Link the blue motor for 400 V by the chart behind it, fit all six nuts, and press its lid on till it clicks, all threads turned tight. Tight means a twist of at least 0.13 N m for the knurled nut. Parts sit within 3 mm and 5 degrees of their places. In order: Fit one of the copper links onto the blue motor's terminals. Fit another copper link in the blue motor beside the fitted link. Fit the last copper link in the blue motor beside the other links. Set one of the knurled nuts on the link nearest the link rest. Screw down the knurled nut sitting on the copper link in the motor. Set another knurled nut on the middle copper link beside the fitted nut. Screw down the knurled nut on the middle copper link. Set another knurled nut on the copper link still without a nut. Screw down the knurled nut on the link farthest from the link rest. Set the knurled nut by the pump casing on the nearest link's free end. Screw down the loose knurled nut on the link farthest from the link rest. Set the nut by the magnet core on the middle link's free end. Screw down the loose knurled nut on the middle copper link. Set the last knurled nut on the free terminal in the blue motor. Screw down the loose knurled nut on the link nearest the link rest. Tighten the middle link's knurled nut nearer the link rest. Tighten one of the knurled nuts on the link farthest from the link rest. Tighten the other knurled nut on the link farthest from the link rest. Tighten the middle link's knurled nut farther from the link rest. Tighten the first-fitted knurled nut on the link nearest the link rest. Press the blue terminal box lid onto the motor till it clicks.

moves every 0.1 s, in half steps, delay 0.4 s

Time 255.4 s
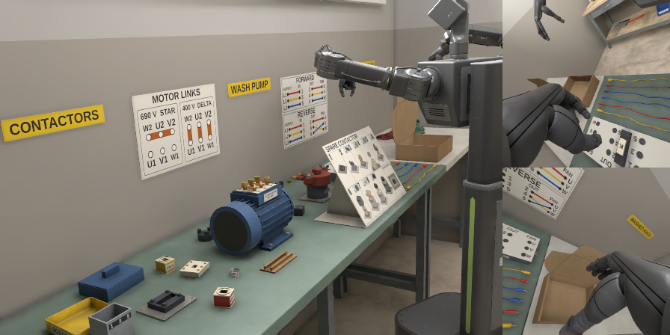C514 R715544824500600500451500587081t513490603i518589604m503590605r489590602l476588586e799520793 L610560801500600500405500468016t513480605i513441605m505464562r492466555l482467550e581524724

L451506481500430500500t500501500
L436538479502420500500e478506420
L432560478502414500500e480510418
L434572479502414500500e485512423
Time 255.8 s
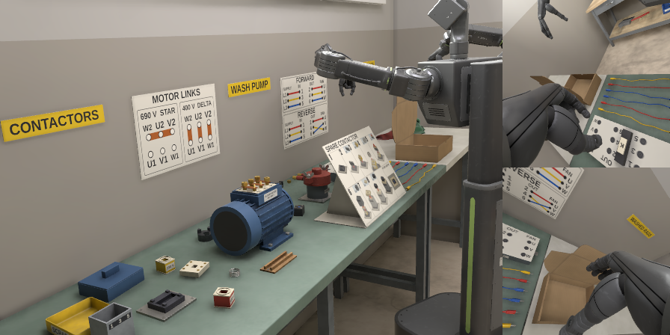C514 R715544824500600500451500587081t513490603i518589604m503590605r489590602l476588586e799520793 L610557802500600500409500459019t513483605i513439605m505464562r492466555l482467550e580523721

L436576479502412500500e488514435
L438578479502414500500e492514445
L438578479502414500500e495508454
L438580479500414500500e495514466
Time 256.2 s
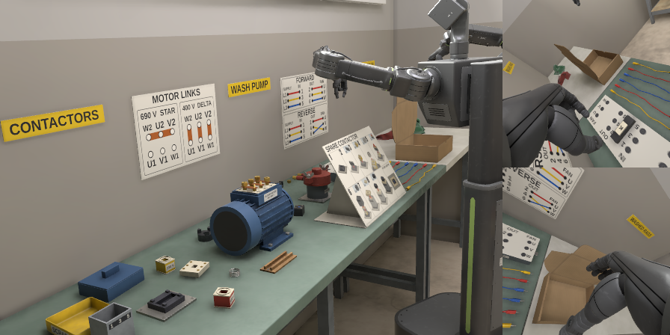C514 R715544824500600500451500587081t513490603i518589604m503590605r489590602l476588586e799520793 L600563799500600500436500423020t513483605i512438605m505464562r492466555l482467550e576524707

L436578479500412500500e494522477
L436580479500412500500e492536487
L437580481502412500500e491542495
L437578481502412502500e493538507
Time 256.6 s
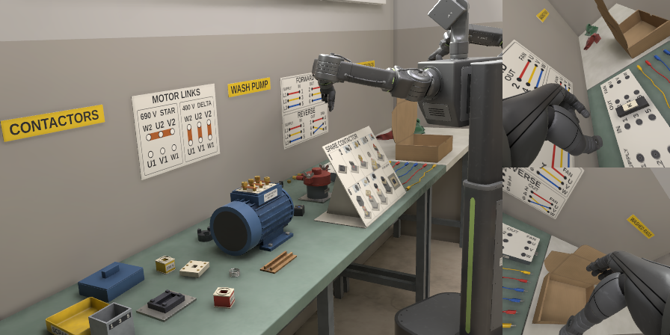C514 R715544824500600500451500587081t513490603i518589604m503590605r489590602l476588586e799520793 L589577796500600500480500402020t513483605i512438605m505464562r492466555l482467550e575526699

L437580481500412502500e495532519
L434578479500412502500e498522531
L435580481500410502500
L434580479500410502500
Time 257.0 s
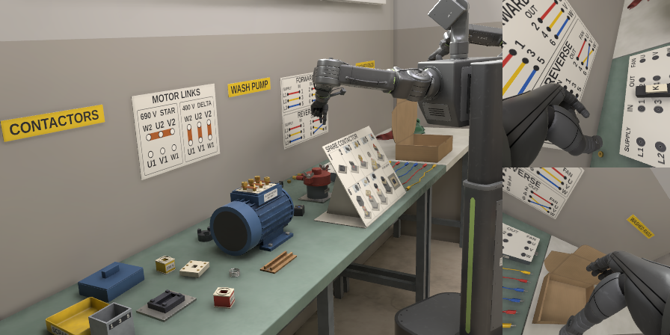C514 R715544824500600500451500587081t513490603i518589604m503590605r489590602l476588586e799519793 L577592793501600500534500406020t513483605i512438605m505464562r492466555l482467550e574532697

L436580479500410502500
L436580479500412502500
L437580481498412502500
L437580481498412502500e511536573
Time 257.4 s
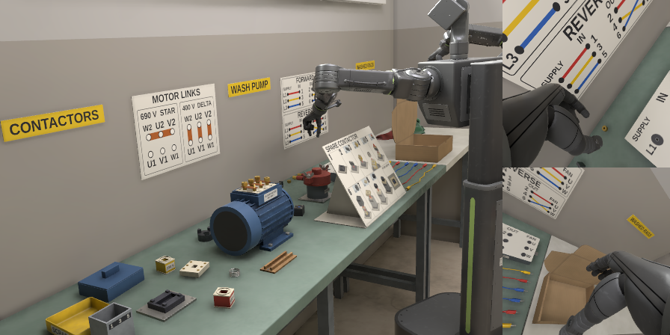C514 R715544824500600500451500587081t513490603i518589604m503590605r489590602l476588586e799520793 L568603790501600500571500429020t513483605i512438605m505464562r492466555l482467550e574536702

L437582481498410502500e516538582
L440584481500410502500e522540582
L445582482500414502500e526552581
L459574486500426500500e529552571
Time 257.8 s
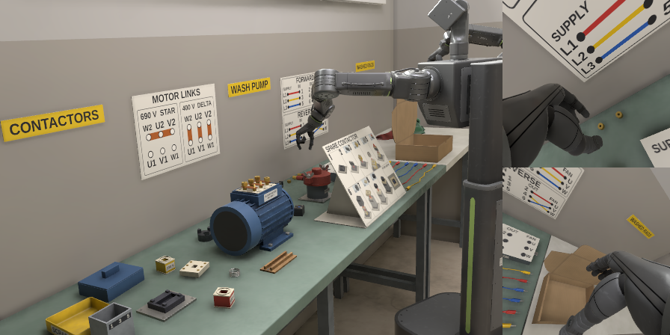C514 R715544824500600500451500587081t513490603i518589604m503590605r489590602l476588586e799520793 L556618787500600500597500477020t513483605i512438605m505464562r492466555l482467550e574542712

L474564490498444500500
L489542494498466500500
hold
hold
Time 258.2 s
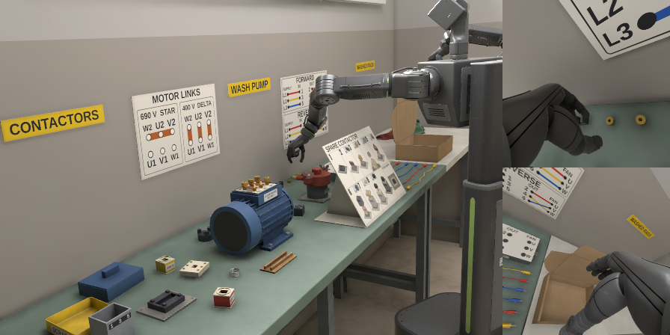C514 R715544824500600500451500587081t513490603i518589604m503590605r489590602l476588586e799520793 L547630784500600501598500520020t513483605i512438605m505464562r492466555l482467550e578549724

hold
L502500498
hold
L496506503
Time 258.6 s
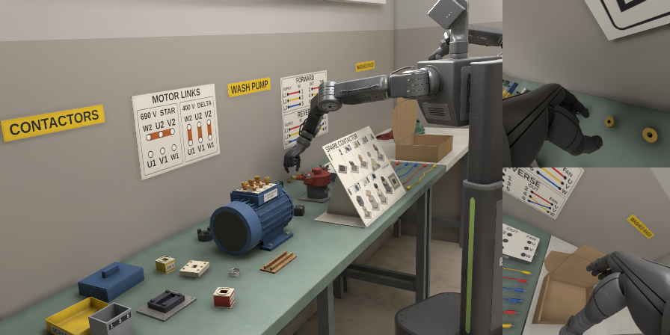C514 R715544824500600500451500587081t513490603i518589604m503590605r489590602l476588586e800519793 L545637784500600500592500539020t513483605i512438605m505464562r492466555l482467550e580553729

L487518506
L479534511
L477548511
L483552509
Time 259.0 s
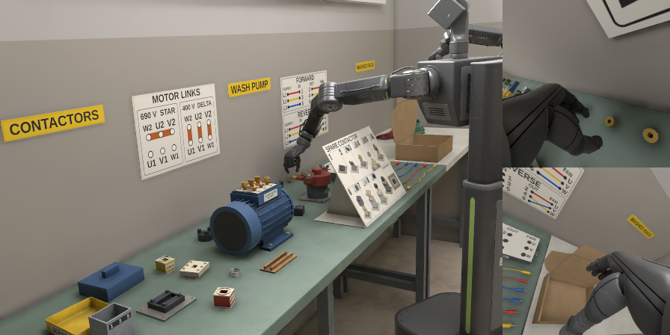C514 R715544824500600500451500587081t513490603i518589604m503590605r489590602l476588586e800519793 L544637784500600500592500539020t513483605i512438605m505464562r492466555l482467550e581554729

L490548503
L496534501
hold
hold
